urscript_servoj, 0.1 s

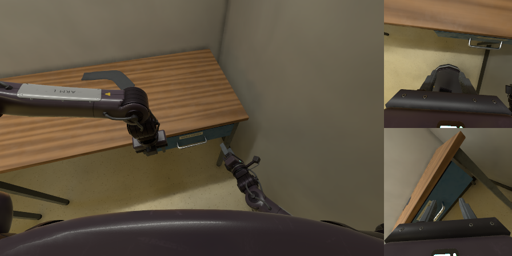R joints -11 32 -40 87 24 4 -100, 484 -172 758, 92 25 -31, -6 -68 -73, 55. L joints 94 39 -114 116 -69 -12 0, 402 147 896, 9 2 -100, 26 -96 0, 55. Torso joints 777. Base. Head 0 56. Camera 126 0 1476, 56 0 -83, 0 -100 0
servoj([-0.1917, 0.5669, -0.7059, 1.5167, 0.4258, 0.0756, -1.7497]) # right
rq_move(128) # right
servoj([1.6333, 0.6852, -1.9971, 2.0290, -1.1968, -0.2169, 0.0052]) # left
rq_move(128) # left
set_torso([0.777])
set_base([0.000, 0.000, 0.0000])
set_head([0.0017, 0.9770])

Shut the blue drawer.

halt
